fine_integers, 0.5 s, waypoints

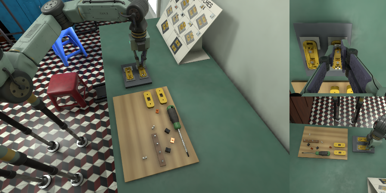R 683 214 57, 0 0 -100, 99 13 0, 13. Camera 650 -358 552, 5 58 -81, 99 -11 -2
68294,21384,5655,-20748,-23543,-38,1308

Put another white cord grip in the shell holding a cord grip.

68317,21362,4857,-20754,-23547,18,879
